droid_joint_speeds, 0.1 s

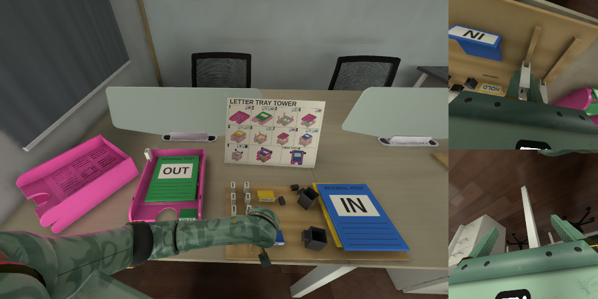R joints -45 -3 19 122 39 -59 -8, 169 -326 725, 41 0 -91, -2 100 -1, 110. L joints 32 10 -66 95 41 -116 122, 417 38 788, 40 14 -91, -33 94 0, 15. Torso joints 363. Base. Head 20 44. Camera 134 28 1404, 68 25 -69, 34 -94 0

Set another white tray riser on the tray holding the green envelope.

[0.00, 0.00, 0.00, 0.00, 0.00, 0.00, 0.00, 0.00, -0.11, -0.09, 0.41, 0.46, 0.38, -0.80, 0.08, 1.00, 0.000, 0.000, 0.000, 0.00, 0.00, 0.00]
